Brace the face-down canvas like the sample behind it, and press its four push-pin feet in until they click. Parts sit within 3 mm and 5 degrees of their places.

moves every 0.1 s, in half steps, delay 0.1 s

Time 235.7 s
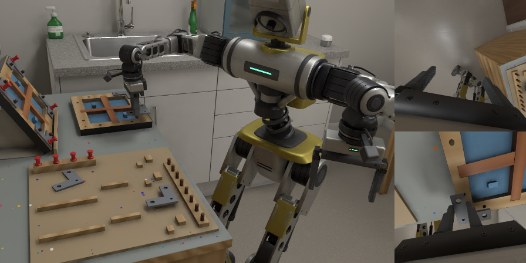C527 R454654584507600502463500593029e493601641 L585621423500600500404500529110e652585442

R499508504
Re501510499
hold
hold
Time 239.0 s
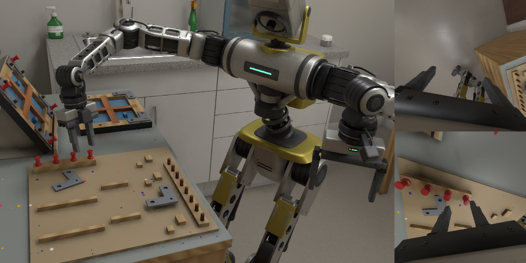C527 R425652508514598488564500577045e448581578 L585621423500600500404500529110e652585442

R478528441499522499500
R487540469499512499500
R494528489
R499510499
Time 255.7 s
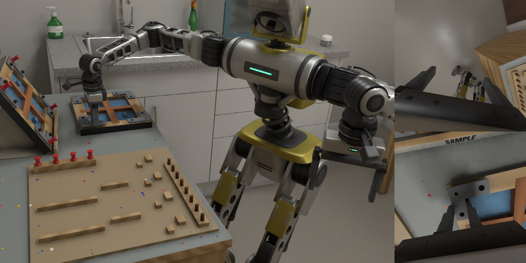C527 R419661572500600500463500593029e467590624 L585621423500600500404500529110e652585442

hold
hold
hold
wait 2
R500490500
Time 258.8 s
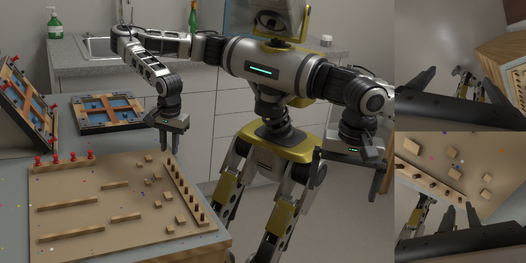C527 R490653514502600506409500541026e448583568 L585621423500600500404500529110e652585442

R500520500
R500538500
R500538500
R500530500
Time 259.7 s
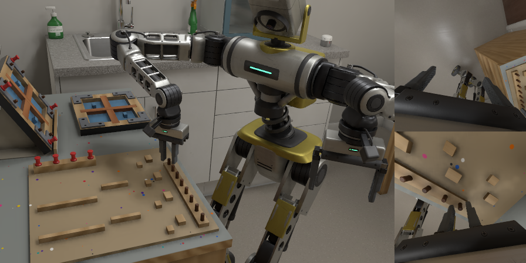C527 R489661514503600506409500541026e448587567 L585621423500600500404500529110e652585442

hold
hold
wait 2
R500486500
R499468501
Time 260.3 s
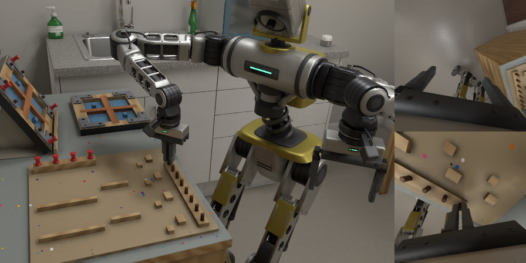C527 R489661514503600506409500541008e448587567 L585621423500600500404500529110e652585442

R488442508
R474428519
R449448537
R430480552
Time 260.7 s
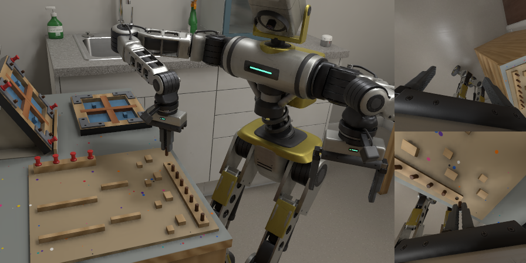C527 R487650516502600506409500541008e448582573 L585621423500600500404500529110e652585442

R423496562
R425500567
R431500572501498501500
R436500577
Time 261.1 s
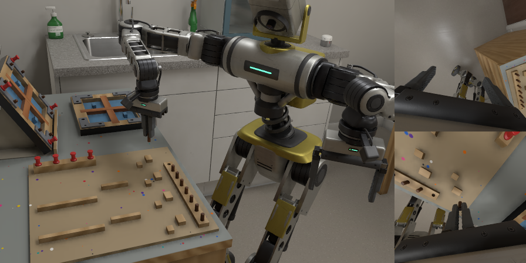C527 R471647529503600506409500541008e451584595 L585621423500600500404500529110e652585442

R444500581
R448500586500500500500
R458500589
R465500593e565526577
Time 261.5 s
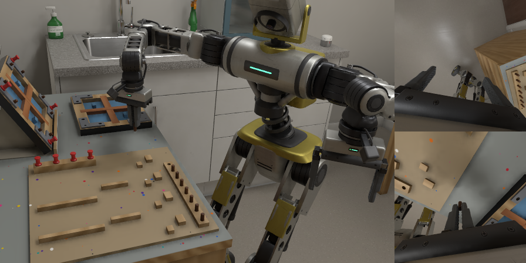C527 R458647547503600506408500540008e461587616 L585621423500600500404500529110e652585442

R473500594e571534571
R478500597
R487502597
R494506592503498500500
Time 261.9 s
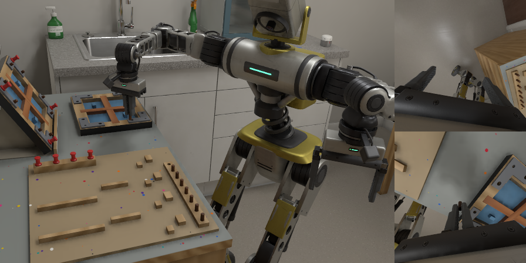C527 R451647568503600505408500540008e476594632 L585621423500600500404500529110e652585442

R496518570
R496528545
R499522521
R500508506
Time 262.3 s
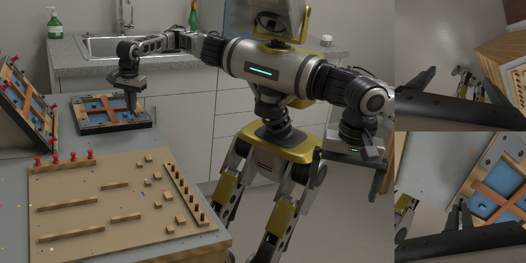C527 R450650584503600507408500539008e489596640 L585621423500600500404500529110e652585442

hold
hold
hold
R500516500e501510499
R499530499e500508500
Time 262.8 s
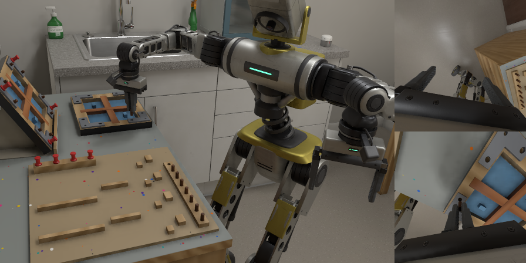C527 R450651585503600507408500539008e490596640 L585621423500600500404500529110e652585442

R499528499
R500520500
R500516500
R501516501
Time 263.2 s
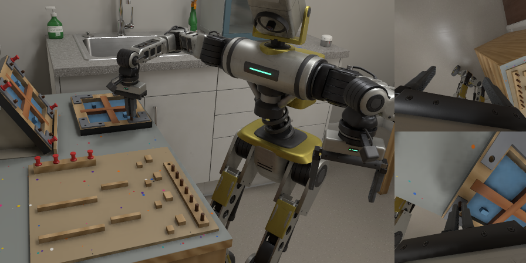C527 R450657585503600507408500539008e489597640 L585621423500600500404500529110e652586442

R501514501
hold
hold
R500506500500500500510
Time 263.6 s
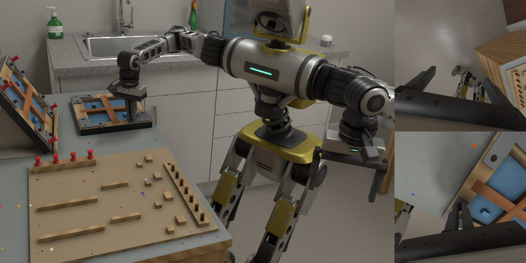C527 R450658585503600507408500539008e489597640 L585621423500600500404500529110e652585442

R500506500500500500509
hold
hold
R500496500
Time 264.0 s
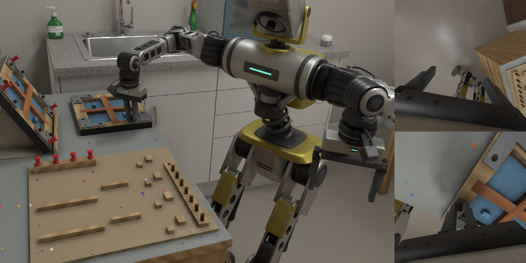C527 R450659585503600507408500539017e489597640 L585621423500600500404500529110e652586442

R500484500496500502500
R500472500492500503500
R500478500492500503500
R500490500492500503500
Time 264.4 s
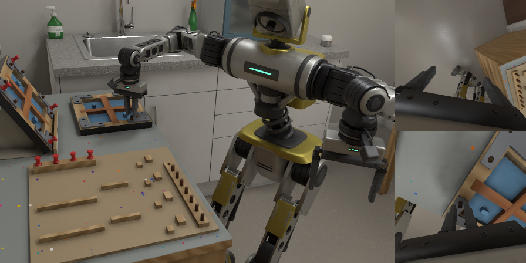C527 R450655585501600503408500539017e492597641 L585621423500600500404500529110e652586442

hold
hold
hold
R500500500500500500483
hold
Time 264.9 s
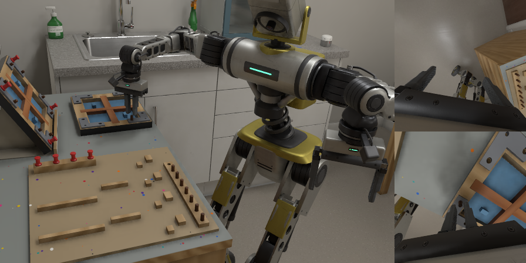C527 R450655585500600500408500539017e494598642 L585621423500600500404500529110e652585442

hold
hold
R500504500
R500512500
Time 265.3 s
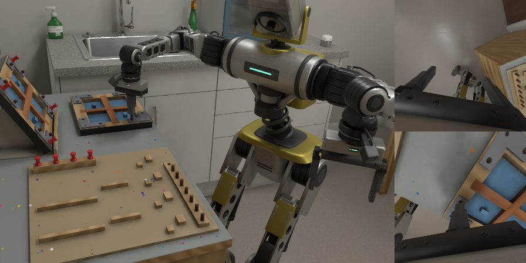C527 R450655585500600500408500539000e494598642 L585621423500600500404500529110e652585442

R500516500
R500516500
R501526501e501504501
R502542504e501506499 Le500498503
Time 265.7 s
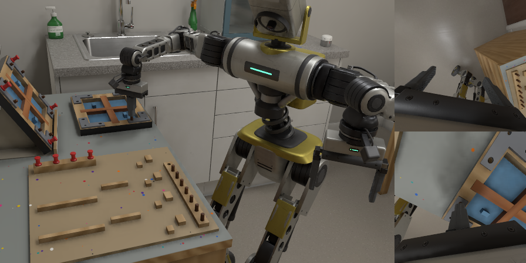C527 R450657584499600500408499539000e494597642 L585621423500600500404500529110e652585442

R504544504e501506499
R504536504
hold
hold
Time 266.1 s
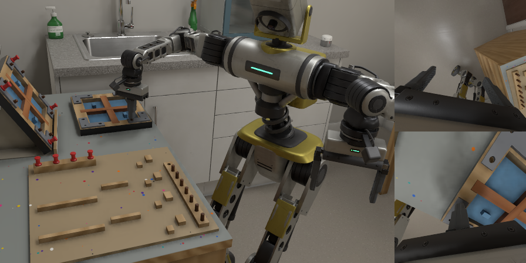C527 R450659585498600500408498539000e494598642 L586621422500600500404500529110e652585442

hold
R503514503
R500492497500500494510
R500470470501492496500
R505456439501482499512
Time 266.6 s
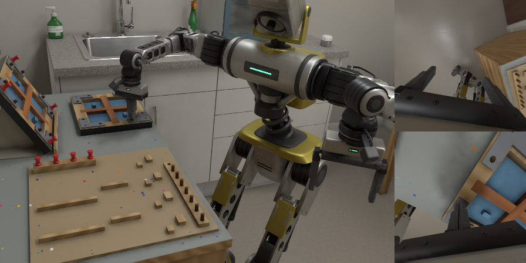C527 R450658584500600500408500539010e494598642 L585621423500600500404500529110e652585442

R509470416501474501500
R511490406501470501504
R517500402501470499500
R523502401501470499500
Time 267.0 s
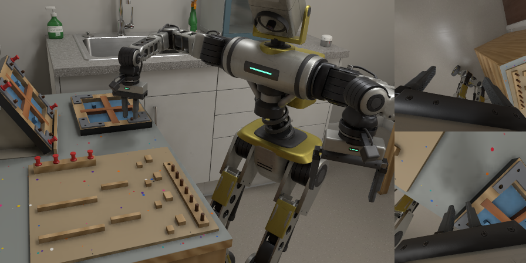C527 R452652568500600501402499522026e479594634 L585621423500600500404500529110e652585442

R529500404503468500500
R534500404503466500500
R540500406501466499500
R546500409500468500500e447472402
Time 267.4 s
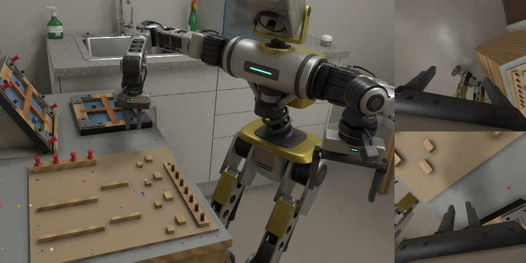C527 R458652546500600504400500497026e460588615 L585621423500600500404500529110e652585442

R552500414500468500500
R558498417501466501500
R564500423501468501500
R568500427500468500500e486482389
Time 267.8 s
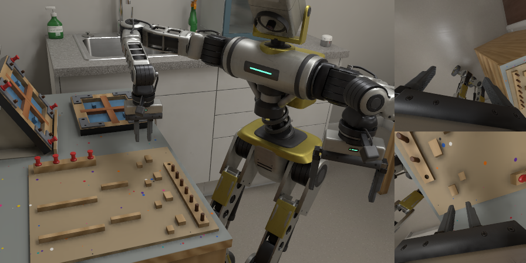C527 R469652527498600505404500472026e450583592 L585621423500600500404500529110e652585442

R571500429501468499500
R574500435503470500500
R570504442500474500500
R558506455500478500500
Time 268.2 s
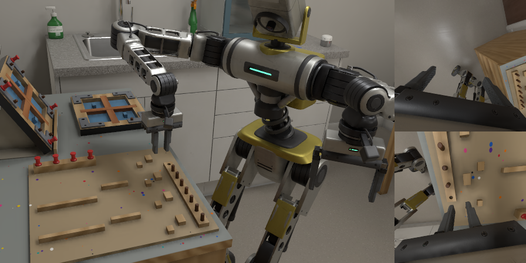C527 R485652511497600506413500450026e448580566 L585621423500600500404500529110e652586442

R533504473500486500500
R511502491
hold
L500500500
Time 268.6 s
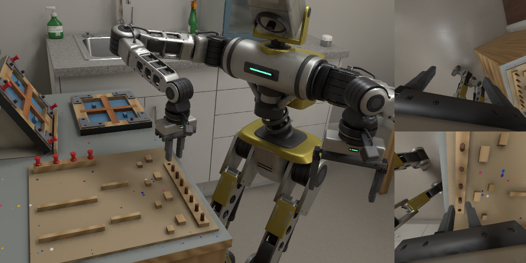C527 R493653505496600506419500441026e451580555 L585621423500600500404500529110e652585442

R499504501
R499520501
R499536501
R499538501
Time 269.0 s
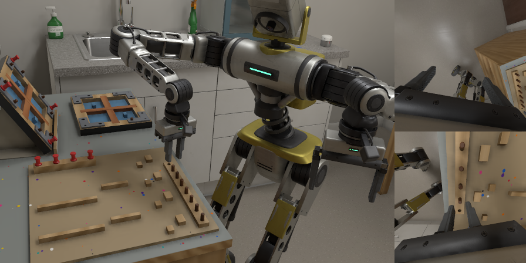C527 R493655505496600506419500441026e450581555 L585621423500600500404500529110e652585442

R500530500
R500516500
hold
R500500500
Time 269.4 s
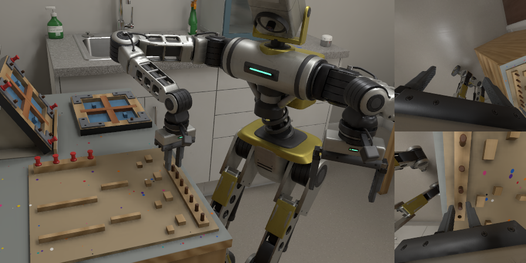C527 R493661505496600506419500441026e450585554 L585621423500600500404500529110e652585442

R500500500500500500474
hold
hold
hold
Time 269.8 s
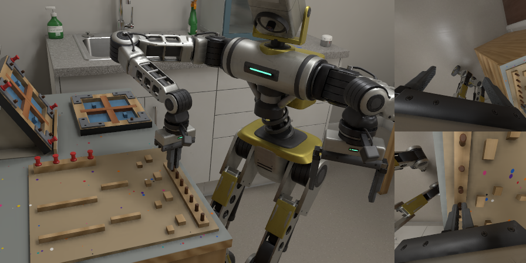C527 R493661505496600506419500441008e450585554 L585621423500600500404500529110e652585442

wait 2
R500486500
R499468501500502500500e500476506
R486442512500506500500
R471426528500510500500
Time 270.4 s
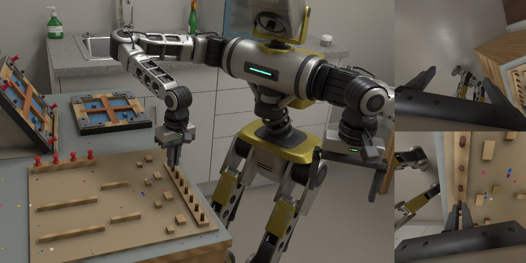C527 R493658505496600506419500441008e450582555 L585621422500600500404500529110e652585442

R452446551500518500500
R433480569500526500500
R425498578500530500500
R427500582501532501500
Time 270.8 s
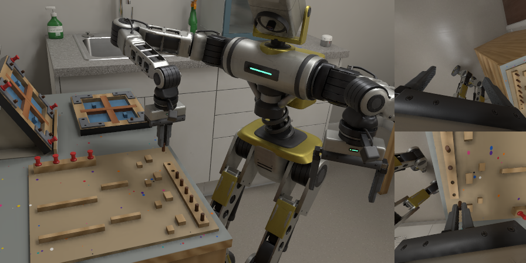C527 R483647515497600506412500453008e448578573 L585621422500600500404500529110e652585442

R431500583501532501500
R433500585501532501500
R435502587501532501500
R441502590500532500500
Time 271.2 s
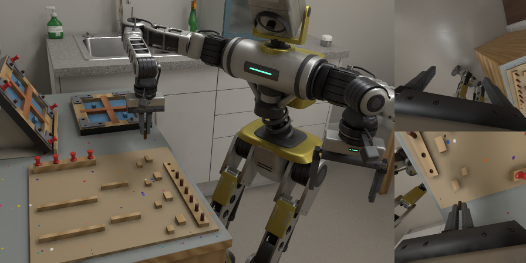C527 R467647534498600506403500476008e453583600 L585621423500600500404500529110e652585442

R444500593500532500500
R448498594501532501500
R453500595503532500500
R456500598503532500500e568534565
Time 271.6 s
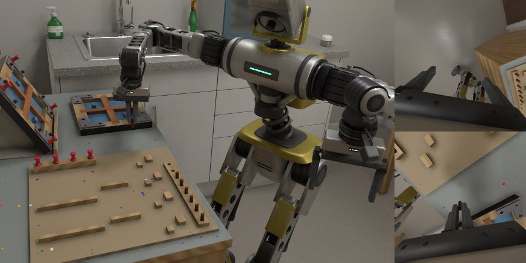C527 R455647554500600506400500500008e466590622 L585621423500600500404500529110e652585442

R460500602500534500500e572538558
R466500602500534500500e570534548
R470500603501532501500
R474502604501532501500
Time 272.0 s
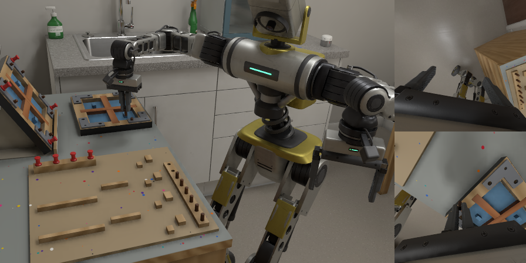C527 R446647577502600506403500526008e481597635 L585621423500600500404500529110e652585442

R479502606501532501500e559498530
R484500605500532500500e553490525
R489498607500532500500e555484523
R491498606501530501500
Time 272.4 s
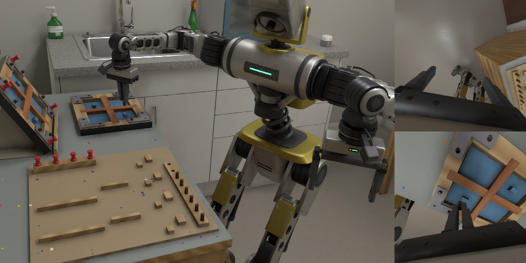C527 R441647600503600506413500549008e495598642 L585621423500600500404500529110e652586442

R494500606503530500500
R498502608501530499500
R503502606500530500500e536500509
R504504602501528501500e530504506
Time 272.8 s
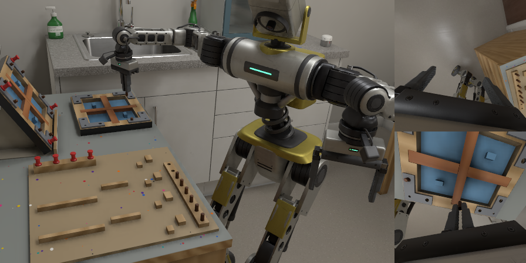C527 R440647624505600505426501568008e505596646 L585621422500600500404500529110e652585442

R503516579501522501500e517510502
R502530551500514500500e510506501
R501524525500508500500e503504500
hold
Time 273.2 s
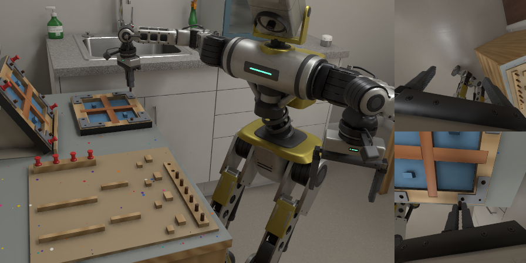C527 R441650642506600504439500579008e510597647 L585621423500600500404500529110e652585442

hold
hold
R500516497
R501530499
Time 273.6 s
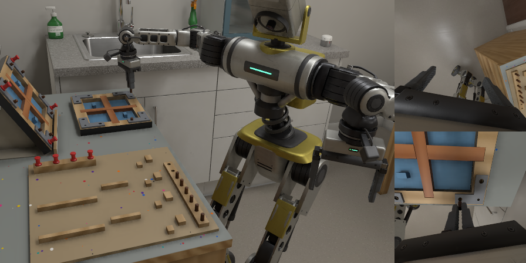C527 R441651643506600504440500580008e510598647 L585621423500600500404500529110e652585442

R500528500
R500520500
R500518500
R500518500
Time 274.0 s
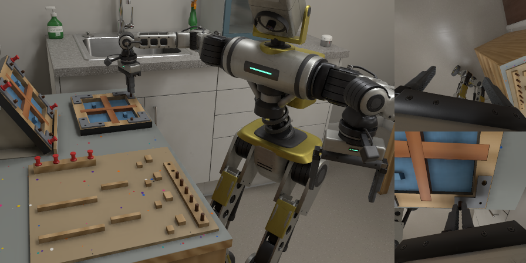C527 R441657643506600504440500580008e510598646 L585621423500600500404500529110e652585442

hold
hold
hold
R500504500
R500498500
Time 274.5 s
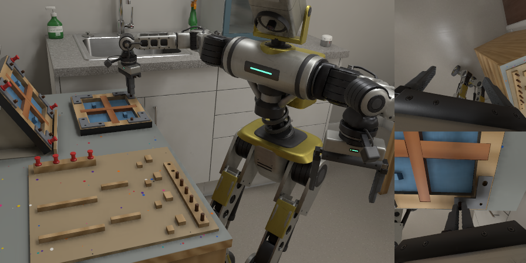C527 R441658643505600504440500580008e510598646 L585621422500600500404500529110e652585442

R497498500
hold
R497502500
R497506500e499508499
